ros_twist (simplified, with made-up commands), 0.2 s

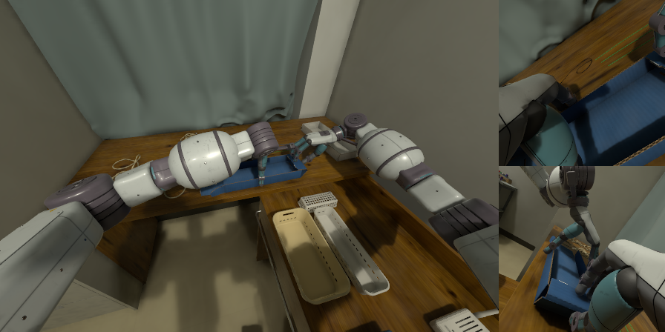R 781 -327 153, 3 47 -88, 6 88 47, 29, tips 21 35 153, 30 83 154, 6 85 154. L 758 -123 133, 0 -1 -100, -100 -9 0, 119, tips 20 15 151, 30 -131 153, 6 -127 155. Base. Head -9 40. Camera 229 -13 610, 76 -11 -64, -15 -99 0

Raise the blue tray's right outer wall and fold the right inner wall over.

right_twist: {linear: {x: -0.008, y: 0.058, z: -0.011}, angular: {x: -0.20, y: -0.01, z: 0.11}}
right_gripper: {position: 0.002}
right_thumb: {thumb_x: 0.005, thumb_y: 0.048, thumb_z: -0.015}
right_index: {index_x: 0.000, index_y: -0.031, index_z: -0.010}
right_middle: {middle_x: 0.000, middle_y: -0.023, middle_z: -0.005}
left_twist: {linear: {x: 0.000, y: 0.000, z: 0.000}, angular: {x: 0.00, y: 0.00, z: 0.00}}
left_gripper: {position: 0.108}
left_thumb: {thumb_x: 0.005, thumb_y: 0.001, thumb_z: 0.000}
left_index: {index_x: 0.000, index_y: 0.000, index_z: 0.000}
left_middle: {middle_x: 0.000, middle_y: 0.000, middle_z: 0.000}
cmd_vel: {linear: {x: 0.000, y: 0.000}, angular: {z: 0.00}}
head: {pan: 0.00, tilt: 0.00}
